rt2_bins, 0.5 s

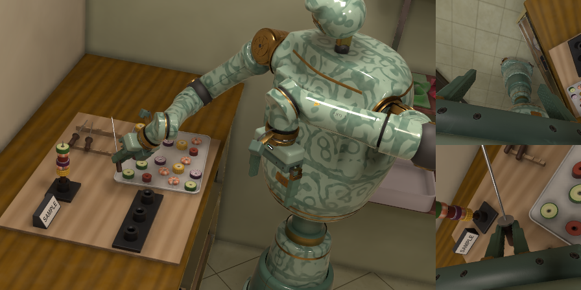R 440 -386 122, 37 -54 -75, -92 -10 -38, 15. L 409 211 414, 0 0 -100, 0 -100 0, 110. Base. Camera 1271 1033 1254, -54 -64 -54, -80 58 12

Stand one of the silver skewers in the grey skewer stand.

0 152 197 131 65 135 164 255 128 128 128 128 128 128 0 128 128 128
